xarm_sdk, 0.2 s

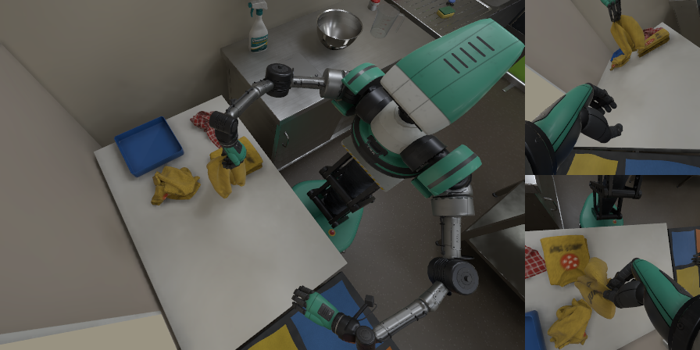R 567 -268 1110, 37 -38 -85, -59 60 -53, 0, tips 19 39 125, 20 53 126, 6 49 125, -12 47 122, -28 49 109. L 581 266 972, 12 -32 -94, -33 88 -34, 33, tips 15 -23 124, 21 -71 125, 4 -71 125, -12 -72 122, -27 -73 109. Base. Camera 743 164 1916, -28 -34 -90, -83 55 5
right.set_servo_cartesian([567.2, -268.2, 1110.4, -147.8, 0.0, -135.6])
right.set_gripper_position(0)
right.move_thumb(19.0, 38.7, 125.1)
right.move_index(20.2, 53.3, 126.4)
right.move_middle(5.8, 48.9, 125.1)
right.move_ring(-12.3, 47.0, 121.5)
right.move_little(-27.5, 48.8, 109.3)
left.set_servo_cartesian([580.7, 265.5, 972.2, -160.0, 0.0, -159.4])
left.set_gripper_position(291)
left.move_thumb(14.7, -22.8, 124.1)
left.move_index(20.7, -70.7, 125.2)
left.move_middle(4.2, -70.7, 125.5)
left.move_ring(-12.3, -71.5, 121.7)
left.move_little(-27.3, -73.4, 109.4)
base.move(0.0, 0.0, 0.0)

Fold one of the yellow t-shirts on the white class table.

right.set_servo_cartesian([566.5, -285.7, 1111.1, -147.3, 0.1, -128.1])
right.move_thumb(19.1, 73.7, 107.3)
right.move_index(19.3, 31.8, 117.0)
right.move_middle(4.9, 40.1, 120.8)
right.move_ring(-12.5, 47.2, 121.2)
right.move_little(-27.4, 49.1, 109.2)
left.set_servo_cartesian([581.0, 265.9, 972.8, -159.9, 0.1, -159.4])
left.set_gripper_position(293)
left.move_thumb(14.8, -22.6, 124.1)
left.move_index(20.6, -70.8, 125.1)
left.move_middle(4.2, -70.8, 125.4)
left.move_ring(-12.3, -71.6, 121.7)
left.move_little(-27.3, -73.6, 109.4)
